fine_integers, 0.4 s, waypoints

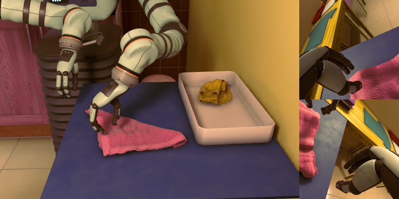R 446 49 879, -2 1 -100, 95 -33 -2, 28, tips 13 19 105, 18 60 106, 4 60 105. L 601 167 861, -1 3 -100, -55 84 3, 26, tips 13 -20 104, 17 -59 105, 4 -58 105. Base. Camera 1234 259 1271, -88 2 -48, 2 100 -1
44584,4941,87907,-25417,-18112,134,2821,1286,1894,10453,1763,5986,10561,359,5964,10545,60091,16665,86119,-8979,30075,445,2633,1284,-1963,10398,1736,-5870,10480,350,-5843,10516,0,0,0

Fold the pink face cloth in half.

45164,10020,85727,-28693,-11890,165,2825,1302,1889,10450,1760,5942,10559,362,5971,10541,64006,17027,84972,-3842,31233,680,2650,1282,-1974,10398,1738,-5865,10483,369,-5918,10534,17,-5,4
